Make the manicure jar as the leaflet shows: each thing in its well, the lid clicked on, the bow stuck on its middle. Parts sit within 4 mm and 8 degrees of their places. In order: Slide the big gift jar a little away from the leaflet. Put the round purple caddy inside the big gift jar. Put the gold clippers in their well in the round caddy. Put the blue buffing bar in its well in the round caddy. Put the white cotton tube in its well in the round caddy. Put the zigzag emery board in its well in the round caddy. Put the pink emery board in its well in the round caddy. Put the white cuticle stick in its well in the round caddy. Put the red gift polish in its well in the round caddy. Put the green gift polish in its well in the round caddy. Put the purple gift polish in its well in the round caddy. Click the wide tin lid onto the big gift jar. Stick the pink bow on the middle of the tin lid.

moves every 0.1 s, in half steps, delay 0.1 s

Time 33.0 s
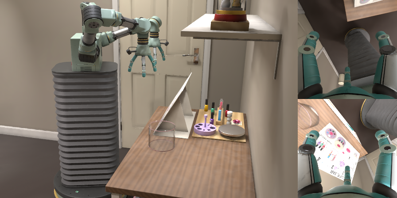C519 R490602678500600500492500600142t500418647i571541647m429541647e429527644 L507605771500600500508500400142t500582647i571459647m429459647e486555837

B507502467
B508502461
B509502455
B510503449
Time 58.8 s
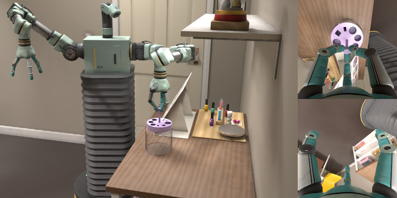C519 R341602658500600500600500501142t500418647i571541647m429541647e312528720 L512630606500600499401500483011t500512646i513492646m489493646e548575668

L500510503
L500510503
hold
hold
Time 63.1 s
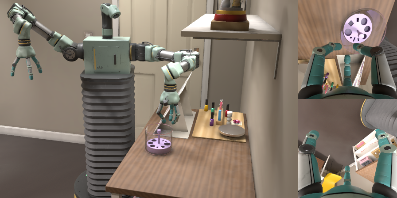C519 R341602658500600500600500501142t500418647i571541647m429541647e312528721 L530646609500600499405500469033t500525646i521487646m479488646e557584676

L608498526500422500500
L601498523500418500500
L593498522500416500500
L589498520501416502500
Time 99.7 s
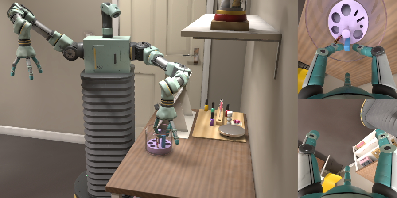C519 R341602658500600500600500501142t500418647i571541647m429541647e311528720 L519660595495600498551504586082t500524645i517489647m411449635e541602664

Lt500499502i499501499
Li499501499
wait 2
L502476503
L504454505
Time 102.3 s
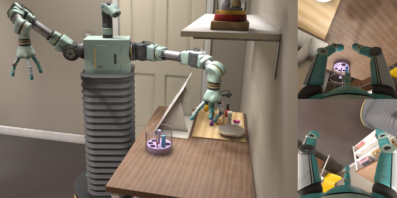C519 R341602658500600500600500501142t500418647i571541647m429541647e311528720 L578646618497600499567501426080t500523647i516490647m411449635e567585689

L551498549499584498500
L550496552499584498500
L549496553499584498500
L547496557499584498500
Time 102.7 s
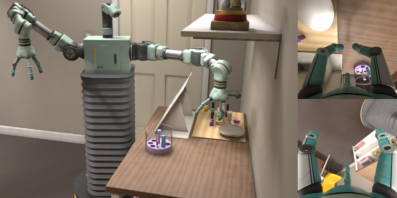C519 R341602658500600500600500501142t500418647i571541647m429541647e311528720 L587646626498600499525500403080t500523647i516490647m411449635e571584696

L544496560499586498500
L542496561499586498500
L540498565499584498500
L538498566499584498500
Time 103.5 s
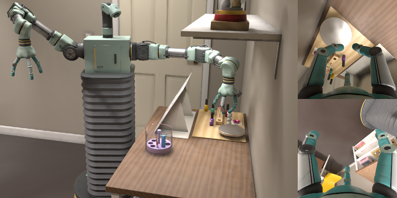C519 R341602658500600500600500501142t500418647i571541647m429541647e311528720 L602646647499600499432499427080t500523647i516490647m411449635e578583715

L535496584499584498500
L537498588500584500500
L540498595502584499500
L542500601502582499500
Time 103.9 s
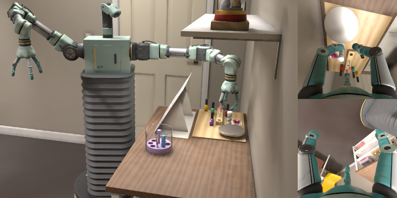C519 R341602658500600500600500501142t500418647i571541647m429541647e311528720 L608646661499600499405499467080t500523647i516490647m411449635e581584728

L543510605500564497500
L542522601499544498500
L530536575500522500500
L517542548
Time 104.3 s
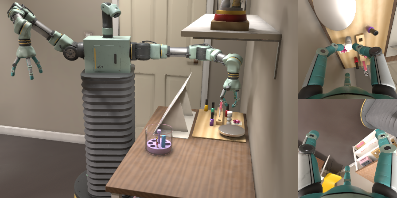C519 R341602658500600500600500501142t500418647i571541647m429541647e312528720 L616649678500600499400500502080t500523647i516490647m411449635e581586741

L505532519
hold
hold
hold
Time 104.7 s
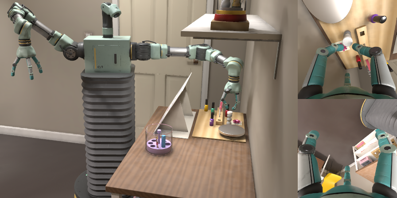C519 R341602657500600500600500501142t500418647i571541647m429541647e312528720 L617654681500600500400500505080t500523647i516490647m411449635e581586742

L498496504
hold
hold
hold
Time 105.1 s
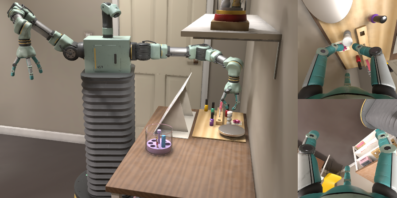C519 R341602658500600500600500501142t500418647i571541647m429541647e312528720 L617654682500600500400500504080t500523647i516490647m411449635e581586742

L497496500
hold
L496496501
hold
hold
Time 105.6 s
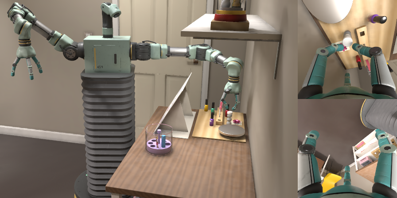C519 R341602658500600500600500501142t500418647i571541647m429541647e312528720 L617654681500600500400500504080t500523647i516490647m411449635e581586742

hold
L498496501t500511500i508496500
hold
Li508496500
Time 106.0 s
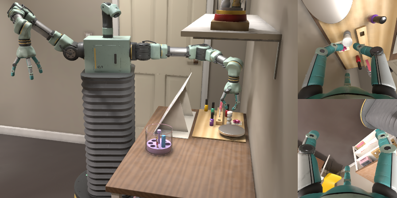C519 R341602658500600500600500501142t500418647i571541647m429541647e312528720 L617654681500600500400500504089t500531647i521488646m411449635e581586742

Li508495500
hold
hold
Li502499500
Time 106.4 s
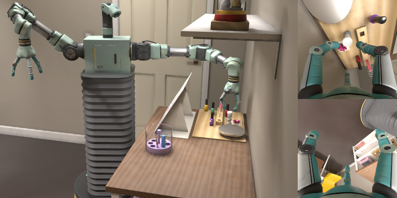C519 R341602658500600500600500501142t500418647i571541647m429541647e312528720 L617654681500600500400500504097t500534647i529483647m411449635e581586742

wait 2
L497510502
L497524502
L497534502
L500532503
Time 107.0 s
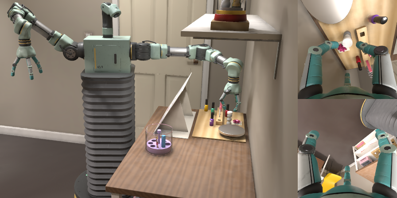C519 R341602658500600500600500501142t500418647i571541647m429541647e312528720 L617657681500600500400500504097t500534647i529483647m411449635e581586741

L500522503
hold
hold
hold
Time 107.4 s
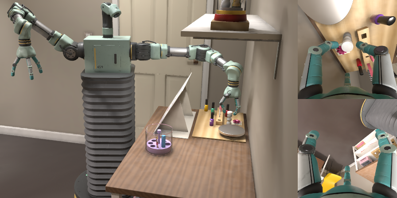C519 R341602658500600500600500501142t500418647i571541647m429541647e312528720 L617661682500600500400500504097t500534647i529483647m411449635e581587740

hold
Lt500489500i492505500
hold
Li492505500
hold
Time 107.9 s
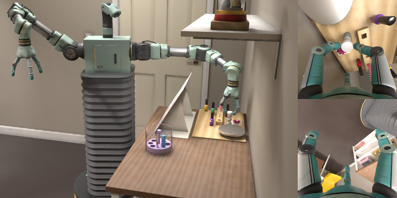C519 R341602658500600500600500501142t500418647i571541647m429541647e312528720 L617661682500600500400500504086t500524647i523487647m411449635e581587741

Lt500498500i495503500
Lt500496499i494504499
Lt500495498i493505498
Lt500494497i492507497
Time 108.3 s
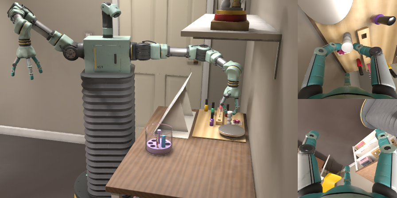C519 R341602658500600500600500501142t500418647i571541647m429541647e312528720 L617661682500600500400500504084t500524647i520487647m411449635e581587741

Li493508496
Lt500494497i494510495
hold
hold
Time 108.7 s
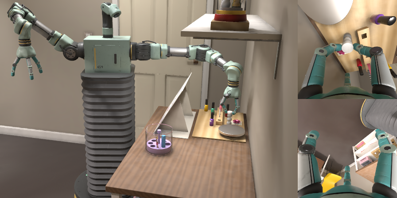C519 R341602658500600500600500501142t500418647i571541647m429541647e312528720 L617661682500600500400500504083t500524646i518488646m411449635e581587741

hold
L498472501
L498444501
L498408501
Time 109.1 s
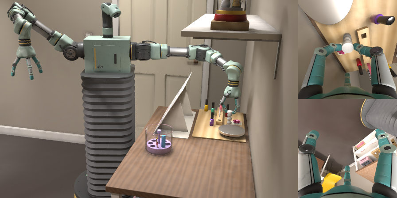C519 R341602658500600500600500501142t500418647i571541647m429541647e312528720 L617657681500600500400500505083t500524646i518488646m411449635e581586741

L496382501
L492366496500502500500
L486368485500506500500
L466398456502514499500
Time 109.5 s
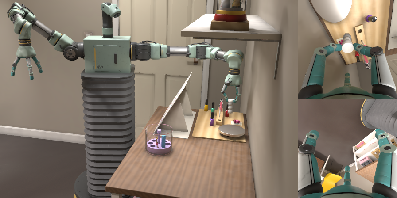C519 R341602658500600500600500501142t500418647i571541647m429541647e312528720 L616637681500600499400500506083t500524646i518488646m411449635e581584742

L443434425502520499500
L425468399502526499500
L417486389501530502500
Re500500497 L415494386501534502500e491492409
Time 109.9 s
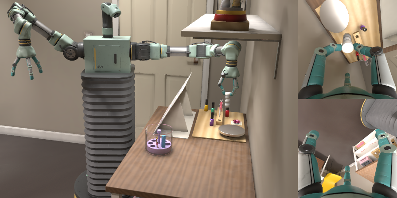C519 R341602657500600500600500501142t500418647i571541647m429541647e312528720 L606629666500600500402500519083t500524646i518488646m411449635e581583730

L412496389500536500500
L412494391500538500500
L407496395498538501500
L402496399498540501500
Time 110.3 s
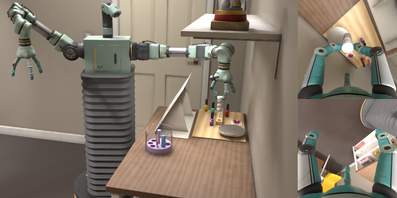C519 R341602658500600500600500501142t500418647i571541647m429541647e311528720 L591629647500600501408500540083t500524646i518488646m411449635e578581715

L398498404498540501500
L392496409500540500500
L389496414500540500500
L385496419498540501500
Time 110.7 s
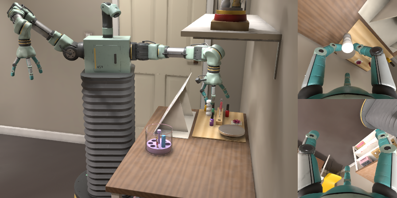C519 R341602657500600500600500501142t500418647i571541647m429541647e311528720 L574629631500600501420499560083t500524646i518488646m411449635e573580700

L381496425498540501500
L378496430498540501500
L374496435499538498500
L372498439500534500500
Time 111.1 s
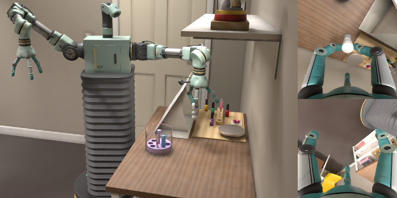C519 R341602658500600500600500501142t500418647i571541647m429541647e311528720 L554629618500600500436499577083t500524646i518488646m411449635e566579687

L374498441498532501500
L378498443498528501500
L389498447498524501500
L414508460500516500500
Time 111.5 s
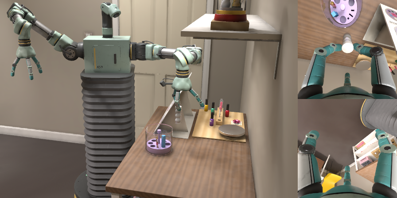C519 R341602657500600500600500501142t500418647i571541647m429541647e311528720 L533629607500600500451500587083t500524646i518488646m411449635e555579674

L443518475500510500500
L471518489
hold
L498500501498500501500
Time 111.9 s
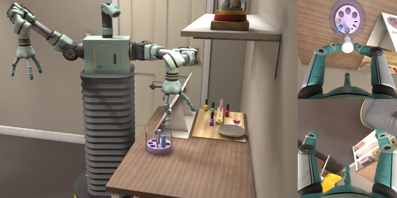C519 R341602657500600500600500501142t500418647i571541647m429541647e311528720 L526632604500600501455499589083t500524646i518488646m411449635e551580670

L500498503
hold
hold
hold
hold
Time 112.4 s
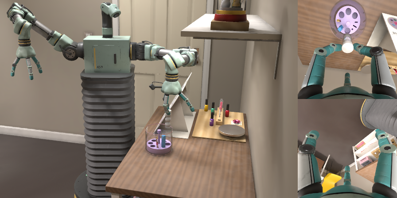C519 R341602657500600500600500501142t500418647i571541647m429541647e311528720 L525632604499600500454500589083t500524646i518488646m411449635e551580670

L502498503
hold
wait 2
L500522503503500500500
L500550503506500501500
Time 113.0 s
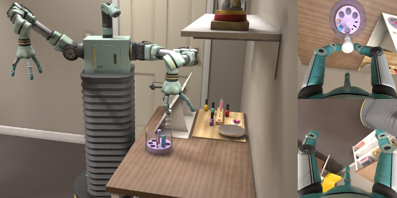C519 R341602658500600500600500501142t500418647i571541647m429541647e311528720 L526632604499600500454500589083t500524646i518488646m411449635e551580670

L500582503507500502500
L501600502
L501594502
L500574503
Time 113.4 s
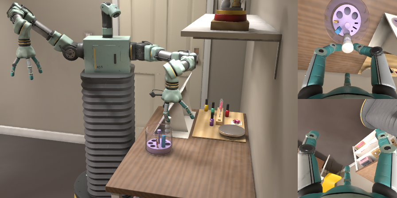C519 R341602657500600500600500501142t500418647i571541647m429541647e311528720 L526646604499600504455496589083t500524646i518488646m411449635e550588669

L500542503500500500500
hold
hold
hold
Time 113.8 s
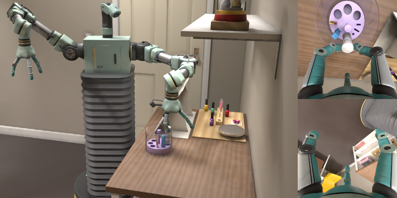C519 R341602658500600500600500501142t500418647i571541647m429541647e311528720 L526654604499600504454496589083t500524646i518488646m411449635e549592669

L498498501497500500500
hold
L500500503
L500500503
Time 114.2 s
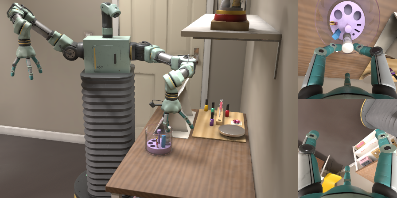C519 R341602658500600500600500501142t500418647i571541647m429541647e311528720 L525654604499600503454497589083t500524646i518488646m411449635e550592669

L500504503
L500506503
hold
hold
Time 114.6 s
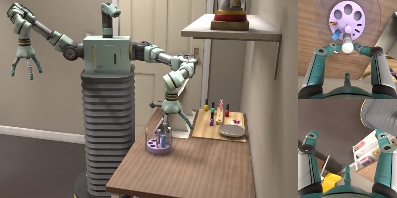C519 R341602658500600500600500501142t500418647i571541647m429541647e311528720 L525655604499600503454497589083t500524646i518488646m411449635e550592669

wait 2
L500500503
L500504503
L501508502
L501510502
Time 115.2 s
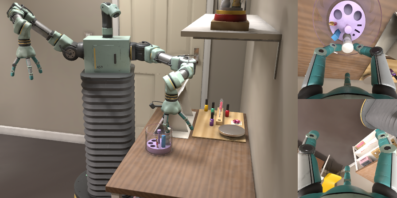C519 R341602658500600500600500501142t500418647i571541647m429541647e311528720 L525656604499600503454497589083t500524646i518488646m411449635e550593669

L501512502
L500512503
L500512503e494518499
L500510503
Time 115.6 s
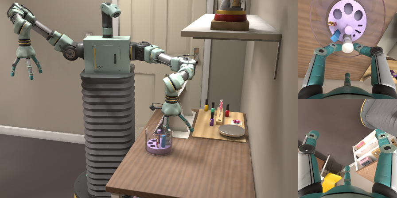C519 R341602658500600500600500501142t500418647i571541647m429541647e311528720 L526658604499600503454497589083t500524646i518488646m411449635e549595669

L500508503
hold
hold
hold
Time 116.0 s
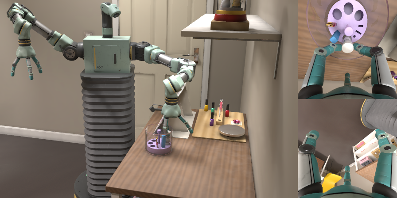C519 R341602658500600500600500501142t500418647i571541647m429541647e311528720 L525660604499600503454497589083t500524646i518488646m411449635e549596669

Lt500509500i506497500
Lt500512499i508496500
Lt500511499i507495499
Lt500506500i505497500
Lt500499501i501500501
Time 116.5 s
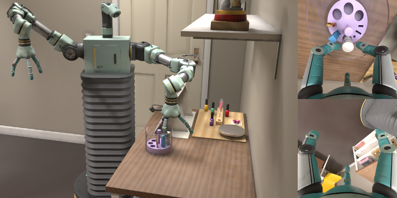C519 R341602658500600500600500501142t500418647i571541647m429541647e311528720 L525660604499600503454497589096t500536646i525484645m411449635e549596669

Lt500496501i499502501
hold
hold
hold
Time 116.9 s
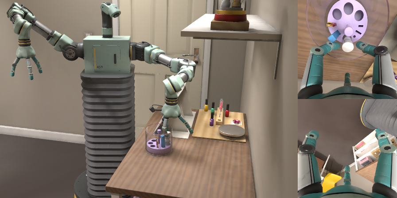C519 R341602658500600500600500501142t500418647i571541647m429541647e311528720 L525660604499600503454497589093t500533647i525485646m411449635e549596669

L500498503
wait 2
L500478503
L504456505
L517428512
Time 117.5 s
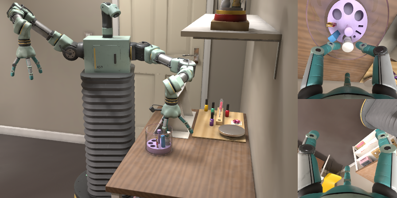C519 R341602657500600500600500501142t500418647i571541647m429541647e311528720 L525659604499600503454497589093t500532647i524486646m411449635e550595669

L535416526500498500500
L560432545500486500500
L581458559500470500500
L589484563500448500500
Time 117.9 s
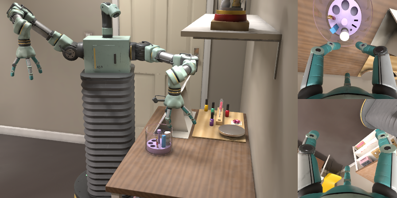C519 R341602658500600500600500501142t500418647i571541647m429541647e311528720 L532647608499600502451497587093t500532647i524486646m411449635e557588676

L586494560502432499500
L577498554502422499500
L570498552500418497500
L565498548500416497500
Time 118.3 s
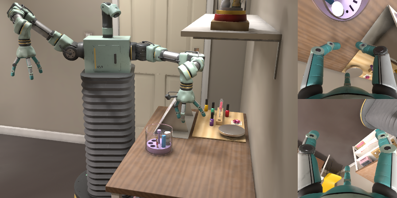C519 R341602658500600500600500501142t500418647i571541647m429541647e311528720 L546646618498600502422497562093t500532647i524486646m411449635e565589686

L563496545500416497500
L560498545502416499500
L559498543502416499500
L556498543502416499500
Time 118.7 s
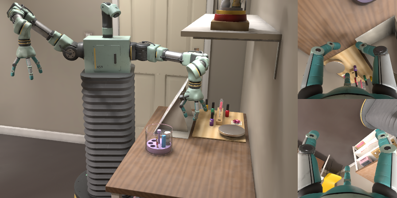C519 R341602658500600500600500501142t500418647i571541647m429541647e311528720 L557646625499600502402498517093t500532647i524486646m411449635e571590695

L554496541500416497500
L552496541500416497500
L550496542500416497500
L549498543500416497500
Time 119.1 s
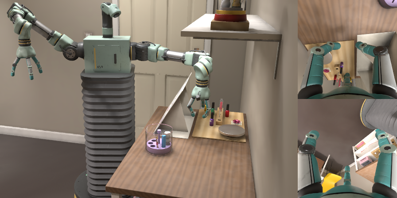C519 R341602658500600500600500501142t500418647i571541647m429541647e311528720 L566646632499600502405499468093t500532647i524486646m411449635e574590702

L546498543500416497500
L546498543502414499500
L543496543502414499500
L541496544502416499500
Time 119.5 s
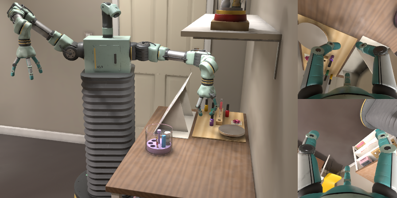C519 R341602658500600500600500501142t500418647i571541647m429541647e311528720 L574646639499600502432501427093t500532647i524486646m411449635e577590710

L540496545500416497500
L538498546500416497500
L537498545500416497500
L535498546502416499500
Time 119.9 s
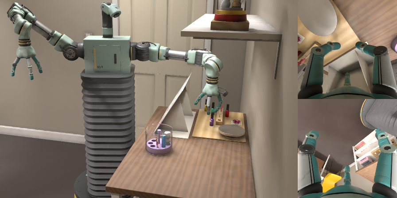C519 R341602658500600500600500501142t500418647i571541647m429541647e311528720 L581646646499600502475502403093t500532647i524486646m411449635e579589717

L535496546500416500500
L534496547499416498500
L533496550500416497500
L531496550500416497500
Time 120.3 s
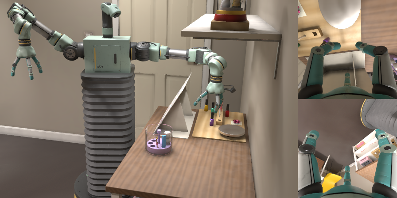C519 R341602658500600500600500501142t500418647i571541647m429541647e311528720 L588646654499600501524502403093t500532647i524486646m411449635e580587724

L531496550502416499500
L529498551500414500500
L527498552500414500500
L526498553499416498500
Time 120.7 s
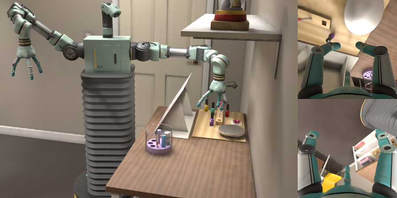C519 R341602658500600500600500501142t500418647i571541647m429541647e311528720 L593646662499600501567502426093t500532647i524486646m411449635e581584732

L524496555500416497500
L524496555500416497500
L523496556502416499500
L523496556500416500500
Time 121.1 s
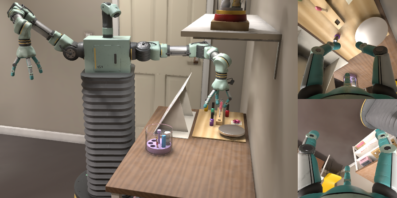C519 R341602658500600500600500501142t500418647i571541647m429541647e311528720 L598646671500600501594501467093t500532647i524486646m411449635e581581740

L521496557500416500500
L521496560500416500500
L519496561500416500500
L519498561499416498500
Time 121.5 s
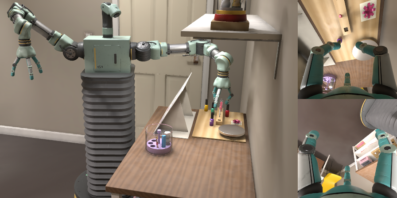C519 R341602658500600500600500501142t500418647i571541647m429541647e311528720 L601646680499600501599501516093t500532647i524486646m411449635e580577747

L518498562499414498500
L517496565500414500500e491492550
L517496568500416500500
L515496569500416500500
